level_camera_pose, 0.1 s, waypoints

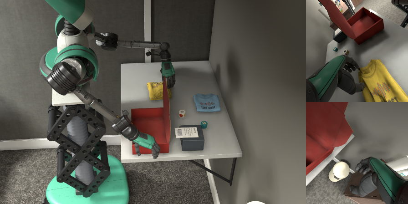R -29 1222 1213, 0 100 0, 100 0 9, 50, tips 15 14 125, 21 79 125, 4 79 125, -13 80 121, -28 82 109. L 70 1291 1864, -2 99 13, -19 -13 97, 49, tips 15 -15 124, 21 -78 125, 4 -78 125, -13 -79 121, -27 -81 109. Base. Camera 1381, 0 61 79, 100 0 0
R493805553500600500600500509050t500500500i500500500m500500500r500500500l500500500 L518823716498599513481487597049t500500500i500500500m500500500r500500500l500500500 B500500500

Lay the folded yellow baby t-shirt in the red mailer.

Ri500499500 L514822723498600507481493598048i500499500r500501500
